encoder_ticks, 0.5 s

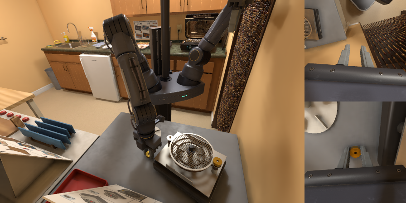R joints 0 47 -9 93 -22 40 63, 508 -247 15, 0 0 -100, 80 60 0, 24. L joints 25 14 73 77 -29 113 79, 354 158 453, 0 0 -100, -61 79 0, 24. Torso joints 570. Base. Camera 884 -286 539, -82 15 -56, 22 97 -6
2052,2582,1948,3105,1802,2504,2767,24,2336,2209,2883,2922,1718,3332,2942,24,570,0,0,2048

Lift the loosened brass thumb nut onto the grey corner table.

2057,2581,1952,3106,1805,2501,2762,38,2336,2210,2882,2921,1718,3332,2942,24,570,0,0,2048
